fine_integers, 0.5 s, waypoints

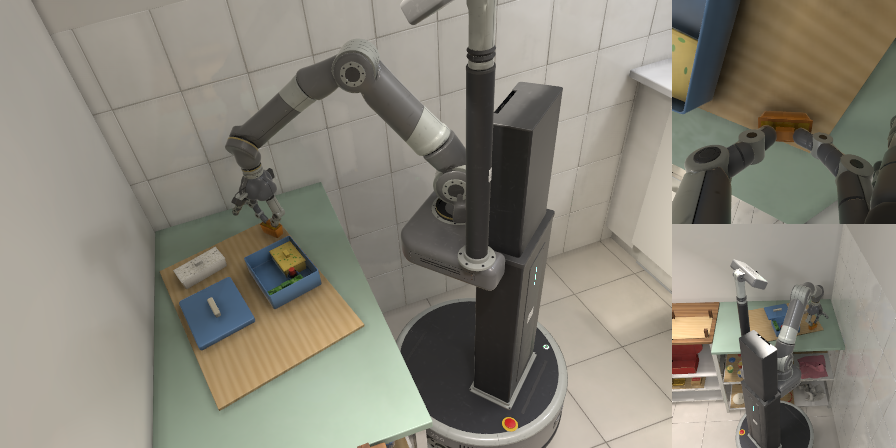R 587 229 68, 0 0 -100, 100 -3 0, 19, tips 0 -21 175, 30 120 161, 0 21 177, -30 120 161. Base. Camera -412 986 1019, 53 -56 -64, -80 -58 -16
58653,22917,6763,-22570,-21826,79,1884,0,-2115,17483,3034,12042,16074,0,2100,17711,-3034,12006,16069,0,0,0

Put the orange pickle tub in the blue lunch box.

55472,24441,12075,-23182,-21303,91,323,0,-991,17134,3034,10537,17111,0,223,17054,-3034,10527,17082,33,0,-2
